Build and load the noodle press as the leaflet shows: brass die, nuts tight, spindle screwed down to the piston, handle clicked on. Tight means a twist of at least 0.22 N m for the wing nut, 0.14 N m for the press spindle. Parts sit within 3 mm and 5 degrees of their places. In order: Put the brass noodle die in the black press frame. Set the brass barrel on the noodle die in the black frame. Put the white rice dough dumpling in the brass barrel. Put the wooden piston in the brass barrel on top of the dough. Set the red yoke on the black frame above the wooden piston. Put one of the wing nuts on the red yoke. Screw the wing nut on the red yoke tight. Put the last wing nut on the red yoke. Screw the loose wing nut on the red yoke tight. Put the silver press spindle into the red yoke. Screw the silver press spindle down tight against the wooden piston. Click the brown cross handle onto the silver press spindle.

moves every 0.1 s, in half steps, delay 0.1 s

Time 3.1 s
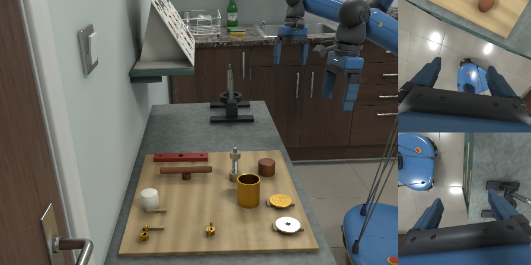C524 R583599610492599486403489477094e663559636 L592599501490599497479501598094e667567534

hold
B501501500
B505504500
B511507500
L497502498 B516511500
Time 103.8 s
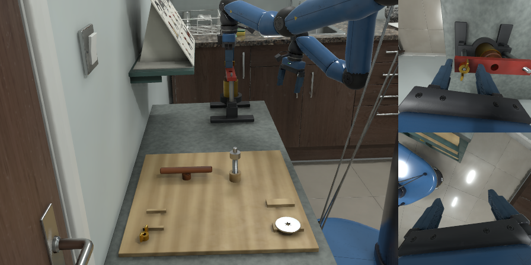C524 R597645678485599502443490581094e647615614 L531609649500600500495500400050e575557583

L500500500500392500500
L500500500500390500500
L500500500500390500500
L500500500500392500500
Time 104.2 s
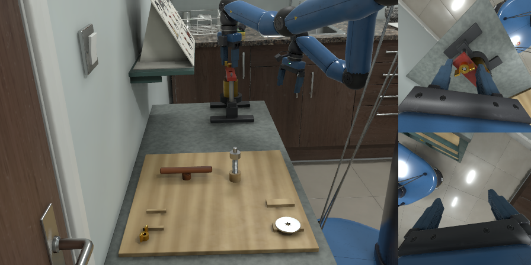C524 R597645678485599502443490581094e647615614 L531609649500600500570500429050e575556583

L501500498500392500500
L501498498499392502500
L500498500499396502461
L502498501500428500500
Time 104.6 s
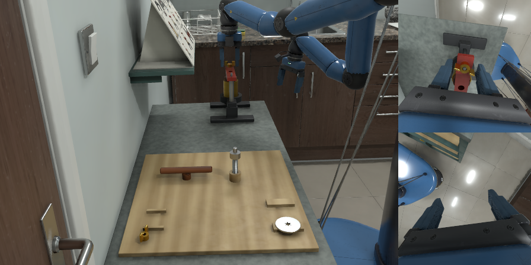C524 R597645678485599502443490581094e647615614 L531609649500600500600500503050e575557583

L500500500500464500500
L500500500500486500500
hold
L500500500
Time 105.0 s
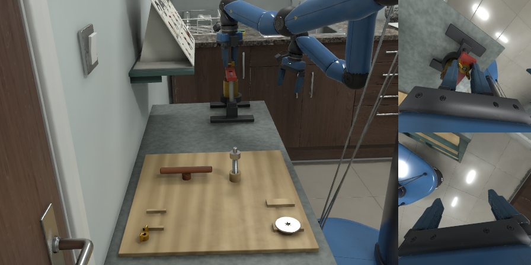C524 R597645678485599502443490581094e647615614 L531609649500600500592500539021e575556583

hold
hold
hold
L500500500500546500500
L500500500500592500500
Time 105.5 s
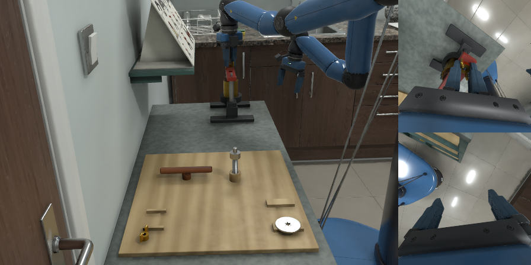C524 R597645678485599502443490581094e647615614 L531609649500600500594500534020e575556583

L500500500500608500500
L500500500500608500500
L500500500500608500500
L502500501500608500500
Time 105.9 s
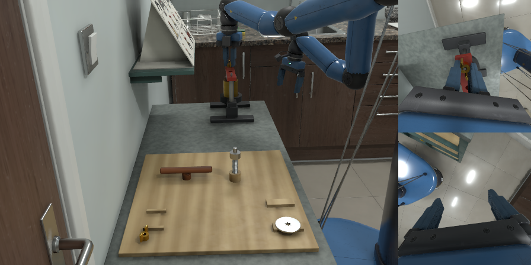C524 R597645678485599502443490581094e647615614 L530609649500600500590500456020e575556583

L503500499500610500500
L503500499500610500500
L503500499500608500500
L503500499500608500500
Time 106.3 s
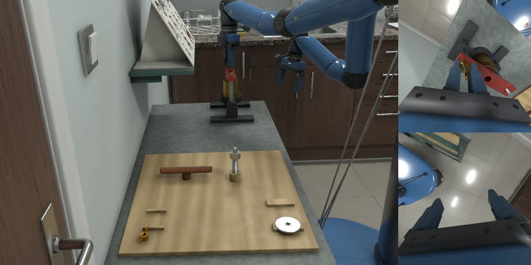C524 R597645678485599502443490581094e647615614 L530609649499600500528500404020e576557583

L503500499498610499500
L503500499498610499500
L501500498500610500500
L502500497500610500500
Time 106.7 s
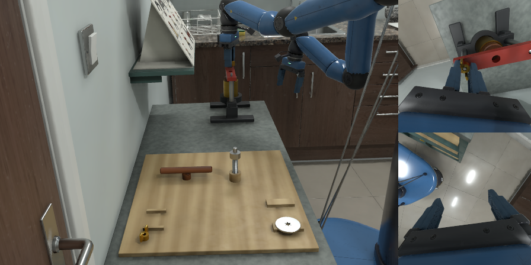C524 R597645678485599502443490581094e647615614 L530609649499600500448500415020e575557583

L502500497498608499500
L502500497498608499500
L502500497498608499500
L502500497500610500500
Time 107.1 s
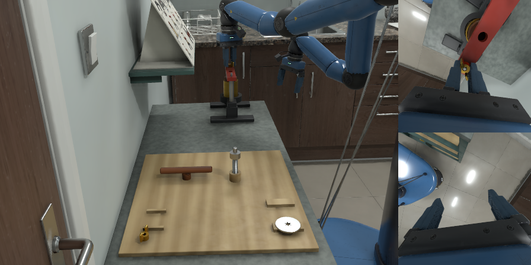C524 R597645678485599502443490581094e647615614 L530609649500600500402500480020e575557583

L502500497500610500500
L501500498498610499500
L499500497497608501500
L499500497500608500500
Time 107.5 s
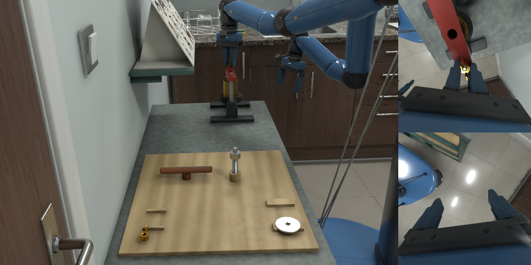C524 R597645678485599502443490581094e647615614 L531609649500600500420500560020e575557583

L499500497500608500500
L499500497500610500500
L499500497500610500500
L499500497500608500500
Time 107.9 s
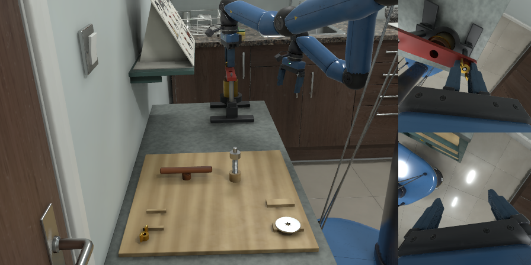C524 R597645678485599502443490581094e647615614 L531609649500600500489500599020e575556583

L499500497500608500500
L501500498500604500530
L500500500500572500500
L500500500500538500500
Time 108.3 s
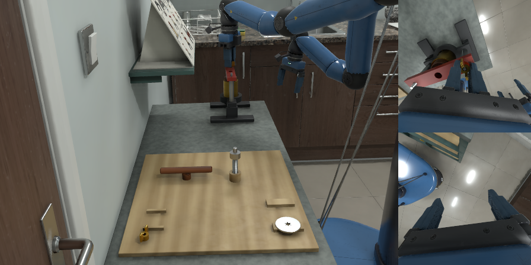C524 R597645678485599502443490581094e647615614 L531609649500600500562500579020e575557583

hold
L500500500500504500500
hold
hold
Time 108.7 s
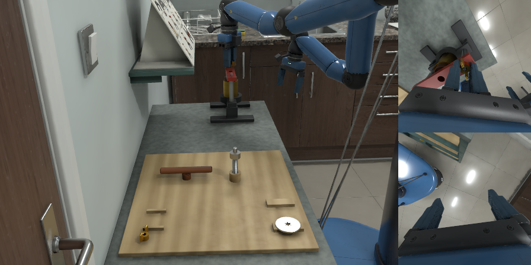C524 R597645678485599502443490581094e647615614 L531609649500600500570500571030e575556583

hold
hold
L501498498500454500500
L501498498500408500500
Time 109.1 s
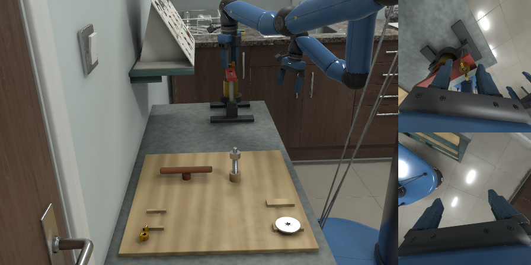C524 R597645678485599502443490581094e647615614 L531609649500600500567500575050e575556583

L500500500500392500500
L500500500500392500500
L500500500500392500500
L500500500500392500500
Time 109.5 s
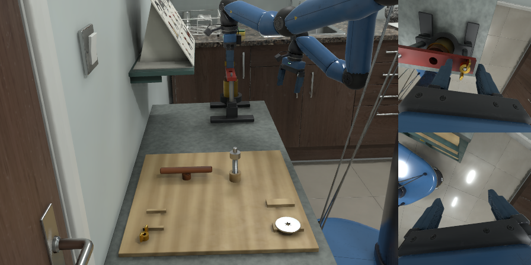C524 R597645678485599502443490581094e647615614 L531609649500600500492500600050e575557583

L500498500500392500500
L500498500500392500500
L501500498499390502500
L501500498499392502500
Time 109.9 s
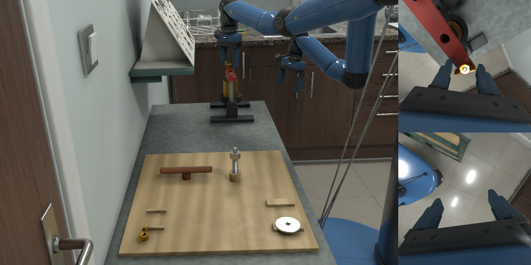C524 R597645678485599502443490581094e647615614 L531609649500600500421500562050e575557583

L500500500500392500500
L500498500500392500500
L500498500500392500500
L500500500500398500461
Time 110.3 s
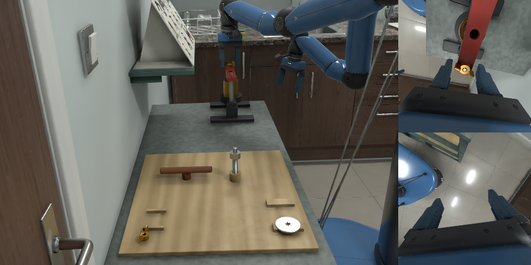C524 R597645678485599502443490581094e647615614 L531609649500600500401500484050e576557583

L500500500500428500500
L500498500500462500500
hold
L501500498500496500500
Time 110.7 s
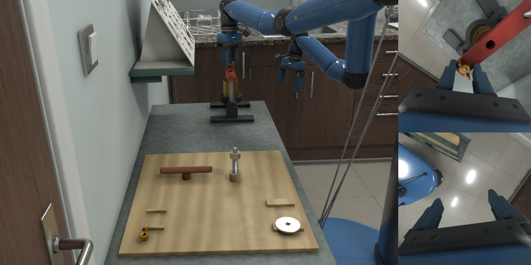C524 R597645678485599502443490581094e647615614 L531609649500600500419500442029e575556583

hold
hold
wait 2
L501500498500546500500
L501500498500592500500
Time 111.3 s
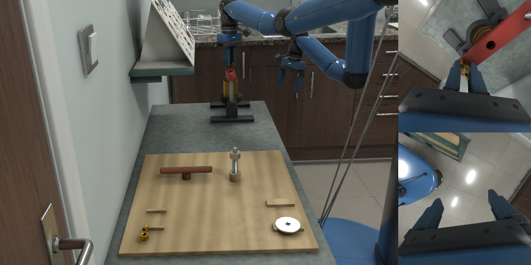C524 R597645678485599502443490581094e647615614 L531609649500600500419500441020e575557583

L501500498500608500500
L501500498500610500500
L501500498500610500500
L501500498500602500500
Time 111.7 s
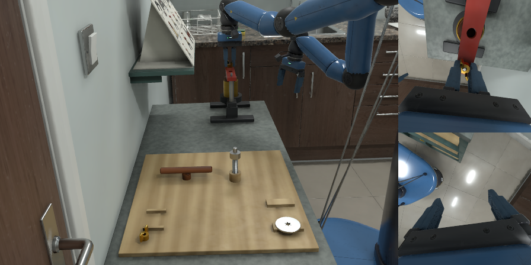C524 R597645678485599502443490581094e647615614 L530609649500600500401500513020e576557583

L501500498500564500500
hold
hold
hold
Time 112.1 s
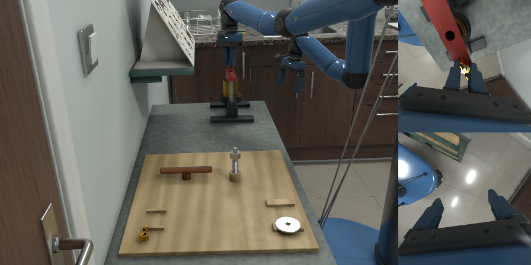C524 R597645678485599502443490581094e647615614 L530609649500600500417500556020e576557583

L501500498500504500526
hold
hold
hold
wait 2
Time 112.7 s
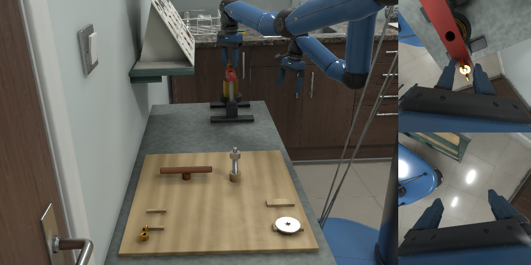C524 R597645678485599502443490581094e647615614 L531609649500600500418500557045e576557583

L500492500
L500478500
L500464500
L500456500
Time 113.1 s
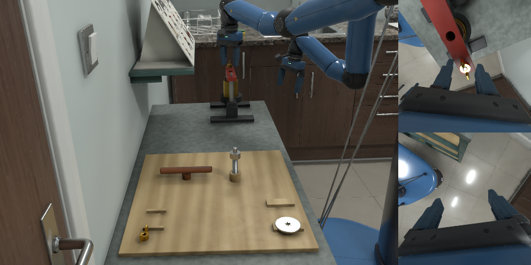C524 R597645678485599502443490581094e647615614 L531607649500600500418500558046e576557583

L500460500
L500470500
L500482500
hold
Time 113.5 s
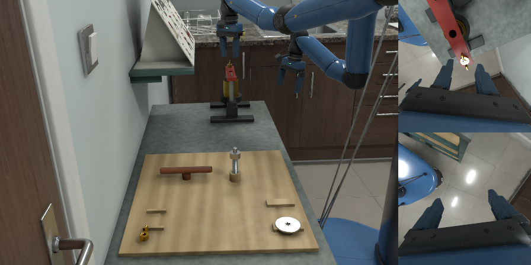C524 R597645678485599502443490581094e647615614 L531599649499600500418499558046e575555584

hold
hold
B499503500
B497513500
B495526499
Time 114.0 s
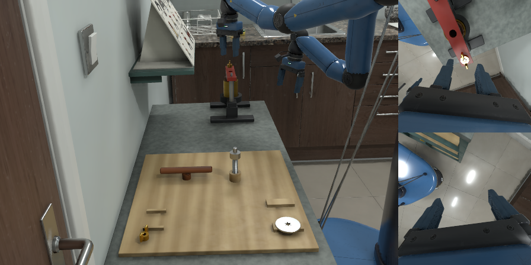C524 R597645678485599502443490581094e647615614 L530598649500600500418500558046e575554584

B493537499
B491546499
B490551499
B490551499
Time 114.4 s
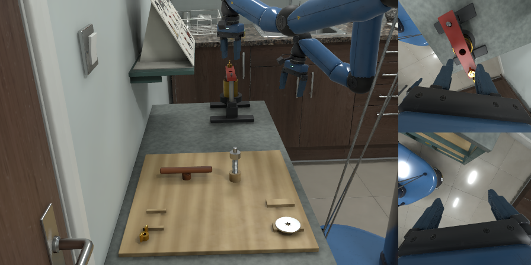C524 R597645663485599501443490581094e647615598 L531598634500600500418500558046e575554569

B491546499
B493539499
R499502504500500500500 B495528500
R499502504 B497515500
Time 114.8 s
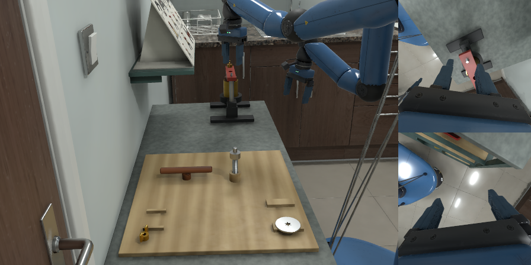C524 R598645641485599502443489582094e647615577 L531598612500600500419499558046e575554548

hold
hold
R501504506
hold
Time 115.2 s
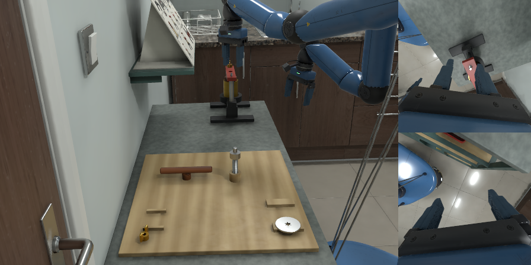C524 R598645638485599502443489582094e647615573 L531598609500600500419500558046e575554544

hold
hold
hold
hold
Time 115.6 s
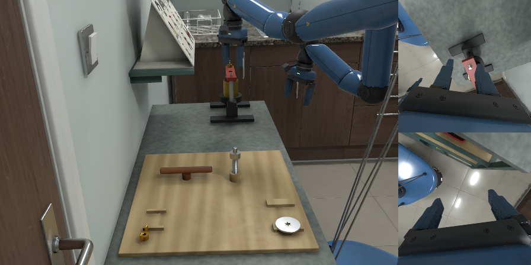C524 R598645637485599502443489582094e647615573 L531598609500600500419500558046e575554544

hold
L494504491501494503500
L488506479504488505500
L481508465509478508500
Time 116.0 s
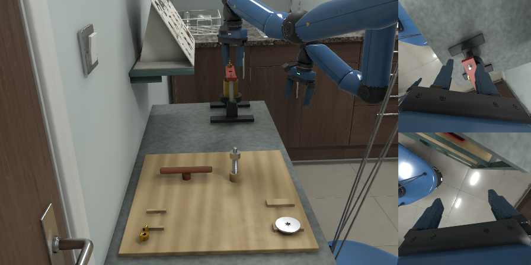C524 R598645638485599502443490582094e647615573 L530598609499600500418499557046e575556543

L476512454509472511500
L473514447509468511500
L473512447510466510500
L474512446510466510500
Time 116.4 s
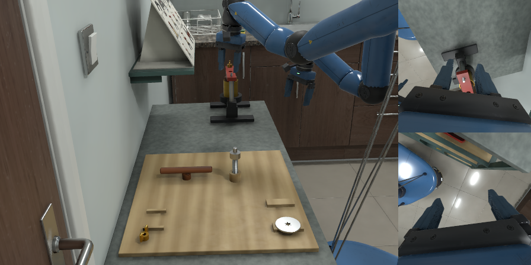C524 R598645638485599502443489582094e647615573 L525601599491599506409489539046e576570536

L477510445510466510500
L477508445510466510500
L477506442512466508500
L478504441511464505500
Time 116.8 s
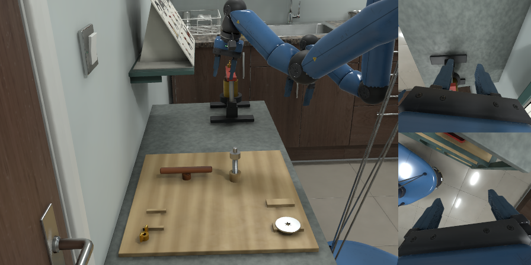C524 R598645638485599502443489582094e647615573 L520603588481598511403480513046e577581527

L479504442511464505500
L479504442511466505500
L481504440511466505500
L482504439510464502500
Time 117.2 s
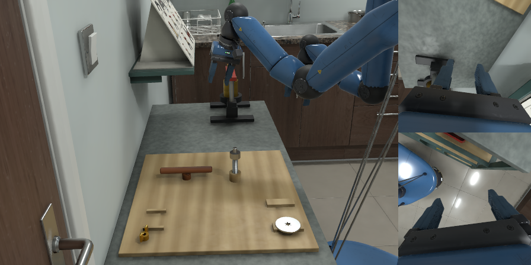C524 R598645638485599502443489582094e647615573 L515604575474595514404476484046e579589518

L480504437512464501496
L480504437512466501500
L480504435512466501500
L481504433511464498506
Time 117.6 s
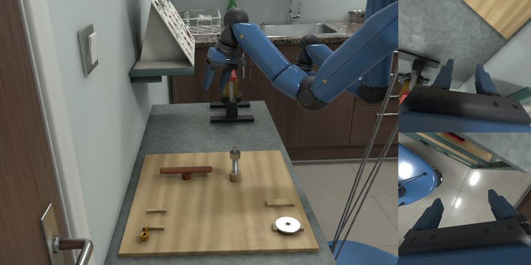C524 R598645638485599502443489582094e647615573 L511605561468594515413477457046e580595510

L481506433511464498500
L478508434511466498500
L478508434512466496500
L477508431512464494500
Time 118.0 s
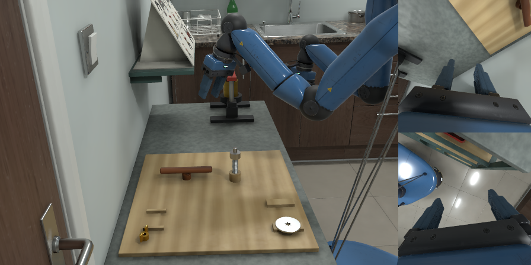C524 R598645638485599502443489582094e647615573 L506606546466593514427483434042e580599502

L477510431512464494500
L477510431511466495500
L479510429511466495500
L476510430510464492500
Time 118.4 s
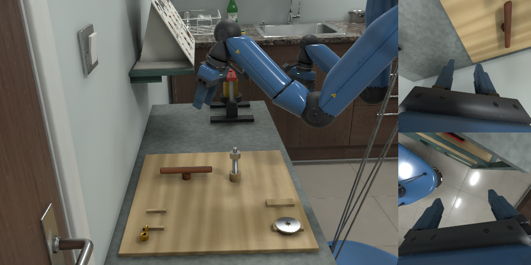C524 R598645638485599502443489582094e647615573 L501608531466593514447493415042e579601494

L477510435510466492500
L487506459505480496500
L497502486501494498500
hold
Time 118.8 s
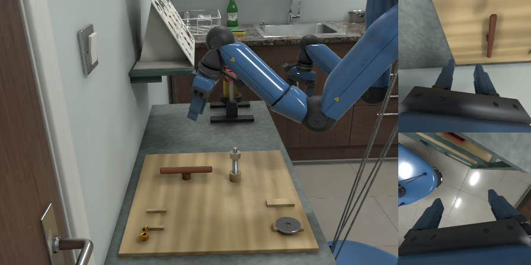C524 R598645638485599502443489582094e647615573 L496610518467594513467501406042e577601489

hold
L489504470504486498500
L478508441507470493500
L476510430510464490500
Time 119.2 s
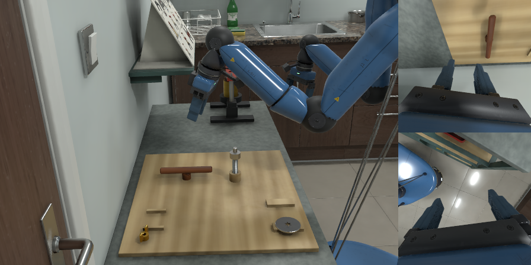C524 R598645638485599502443489582094e647615573 L496611516468594512472503404042e577601488

L476510430508464491500
L477510431508464491500
L481508433508466491500
L480506435507466493500
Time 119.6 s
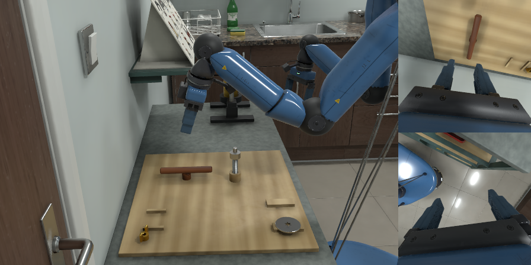C524 R598645638485599502443489582094e647615573 L490613500472595511499511401042e573600482

L478506434506464492500
L480506435506464492500
L480506437506464492500
L478504436506464492500
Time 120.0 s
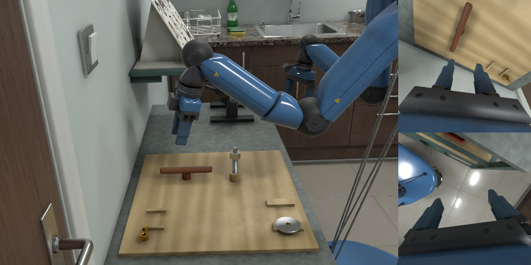C524 R598645638485599502443489582094e647615573 L485615486475597509527515405042e569597476

L481502436504464491500
L481500436504464491500
L480502437503464492500
L480500437503464492500
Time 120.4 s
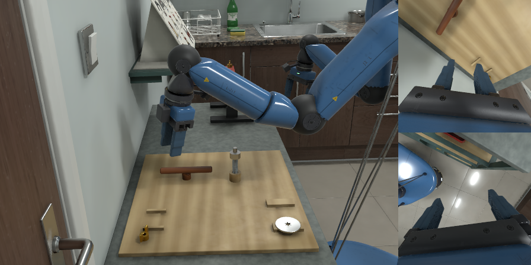C524 R598645638485599502443489582094e647615573 L481615472480598506553516416042e564593471

L480500437504464491500
L478498436502464490500
L478498436501464491500
L480498435501464491500
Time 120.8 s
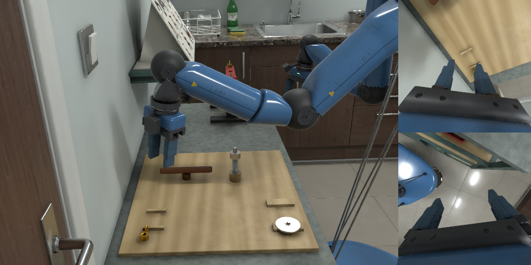C524 R598645638485599502443489582094e647615573 L476616458486599504575513435042e558587465

L478498434500464490500
L476496432498466489500
L477496435498468489500
L482494446498472492500
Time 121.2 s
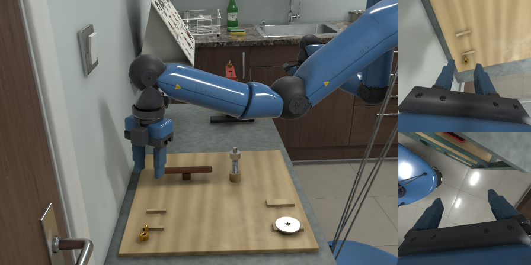C524 R598645638485599502443489582094e647615573 L471616443494600501590506457042e550577458

L487496459499478494500
L491498474499488497500
L495498487499494497500
hold
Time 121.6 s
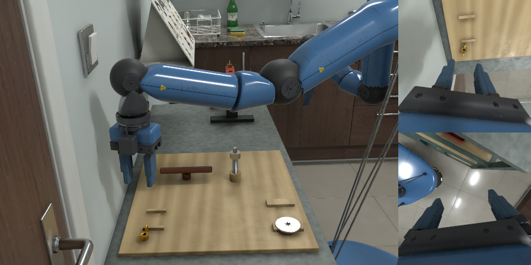C524 R598645638485599502443489582094e647615573 L467615434499600500596501473042e545567453

hold
hold
R500504500 L500502500
R500516500e500516500 L500514500e500516500
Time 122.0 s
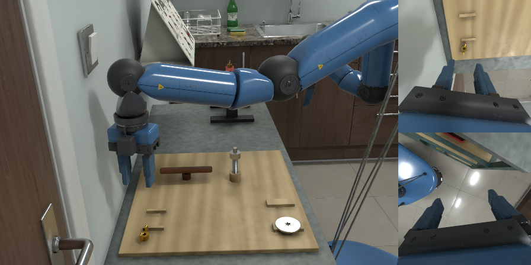C524 R598645638485599502443489582094e647615573 L467615433500600500597500474042e544565453

R500530500e500534500 L500530500e500536500
R500542500e500544500 L500544500e502546501
R500552500e502542497 L499552502e502546501
R500550500e502540497 L500550500e502544501
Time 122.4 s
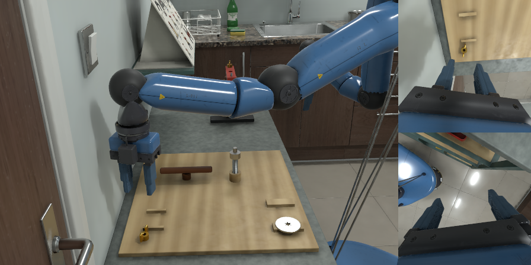C524 R598652638485599502443489582094e647621573 L467621433500600500597500474042e544571453

R500542500e500540500 L500542500e500542500
R500540500e500540500 L500538500e500542500
R502540501e500542500 L500540500e500542500
R500536500e499542502 L500536500e500542500
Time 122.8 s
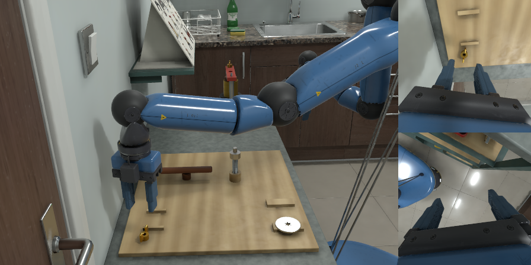C524 R598662638485599502443489582094e648630573 L467632433500600500597500474042e544581453

R500526500e498540503 L500524500e500538500
L500510500
hold
hold
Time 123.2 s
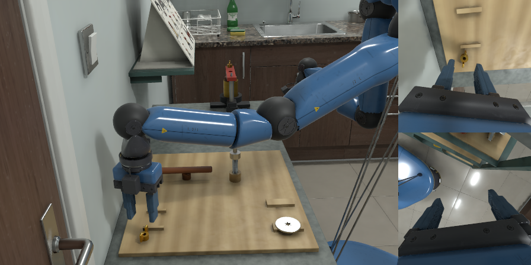C524 R598668638485599502443489582094e647637573 L467637433500600500597500474042e544588453

hold
hold
L498518499
L498536499
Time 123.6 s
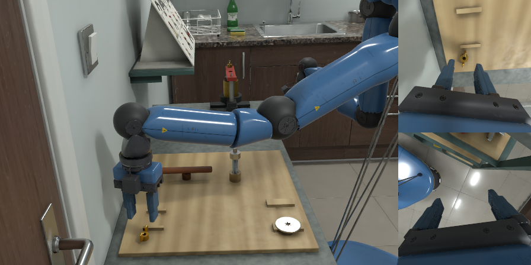C524 R598668638485599502443489582094e647637573 L467637433500600500597500474042e544588453

L498546499
L498550499
L500542500
L500530500
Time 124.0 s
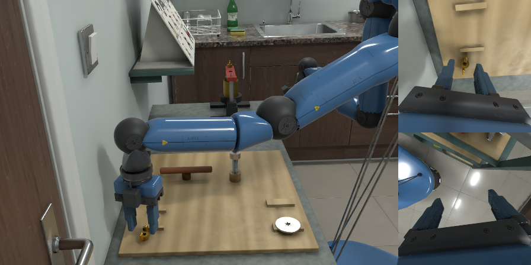C524 R598668638485599502443489582094e647637573 L467647433500600500597500474042e544588453

L500516500
hold
hold
L500500500500500500469
